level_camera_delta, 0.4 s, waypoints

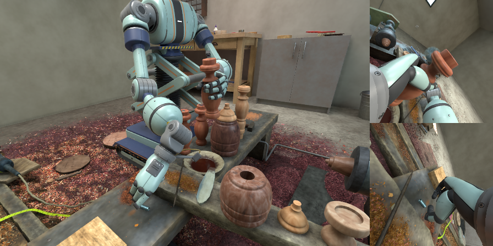R -134 404 407, -43 88 18, -37 1 -93, 11, tips 18 28 106, 17 66 108, 7 43 74, -10 40 66. L 57 117 590, -71 19 -68, -70 -2 72, 9, tips 17 -35 125, 21 -61 125, 5 -56 120, -15 -75 123. Camera 722, -1 38 93, 100 3 0

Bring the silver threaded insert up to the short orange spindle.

R499502499500500500506t499495501i499505500m500501500r500500500 L500499500500500500492t497477492i500505499m500505497r501507499
